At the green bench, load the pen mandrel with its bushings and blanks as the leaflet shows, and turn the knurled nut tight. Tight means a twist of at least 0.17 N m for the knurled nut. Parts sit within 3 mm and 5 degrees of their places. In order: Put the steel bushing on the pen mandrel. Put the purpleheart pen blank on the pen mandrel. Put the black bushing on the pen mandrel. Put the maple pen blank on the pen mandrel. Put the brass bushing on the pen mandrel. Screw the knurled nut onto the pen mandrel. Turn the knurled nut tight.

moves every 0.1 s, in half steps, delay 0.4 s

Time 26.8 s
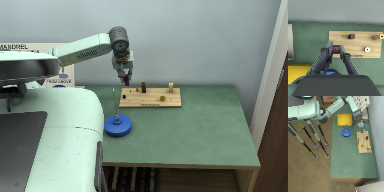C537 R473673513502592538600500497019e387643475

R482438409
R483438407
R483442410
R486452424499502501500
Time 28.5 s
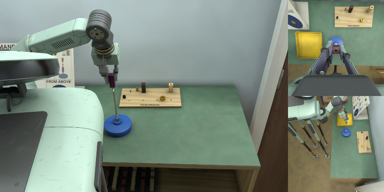C537 R465643468501594533600500496019e384624461

R499516501497500497500
R499514501496500496500
R497514503494500495500
R497516503496500496500
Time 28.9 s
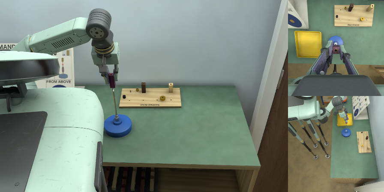C537 R465644468502595532600499496019e383624461

R497512503
R500508500
R501506499503500503500
R503506497506500505500
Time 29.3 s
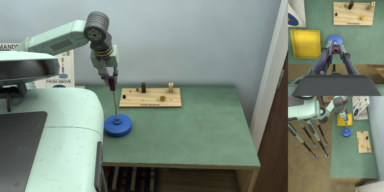C537 R465647469505596529600496496019e381627463

R503504497506500505500
hold
hold
hold
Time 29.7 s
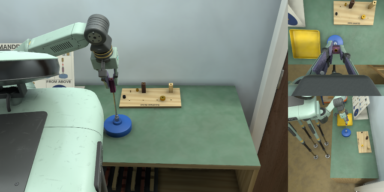C537 R465649469504595529600497496019e381629463

R501536499501500501500
R501572499
R501588499501500501500
R500586500
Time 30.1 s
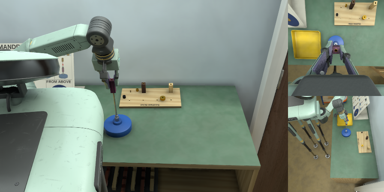C537 R465649469502595531600499496019e382627463

R501586499
R500580500
R500554500
R500524500500500497512
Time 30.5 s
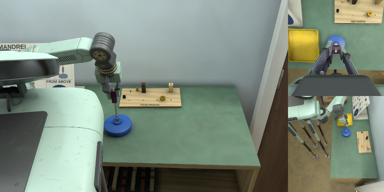C537 R465664468501595533600500496019e380631464

hold
R501500499500500500500
hold
R500500500
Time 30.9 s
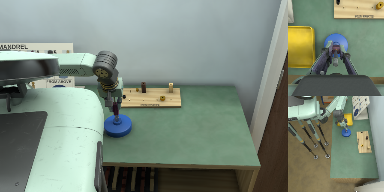C537 R465678469501595533600500496019e378637467

hold
hold
hold
R501490534497500500500
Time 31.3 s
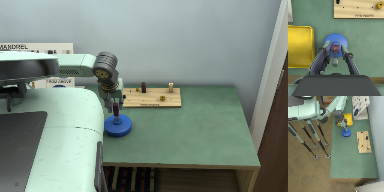C537 R465678468501595533600500496031e378637467

R503480569494500500500
R505478590489498500500
R507482597484498502497
R509492599483500500500
R509508599483500500500
R508532593480498501500
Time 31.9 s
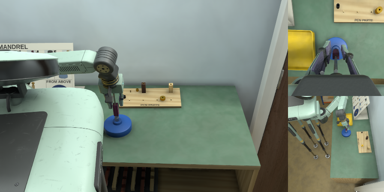C537 R465676475501595531600500496031e377639468

R511554582482498502500e525526523
R509568575483498500500e523514516
R508570565484498499500
R506560549487500499500
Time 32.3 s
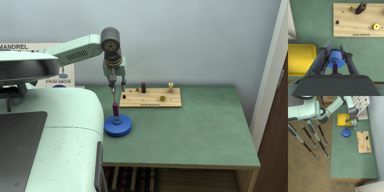C537 R467674496500598518600500497028e382643472

R505546535493500499500
R503526520497500500500
R500508506
hold
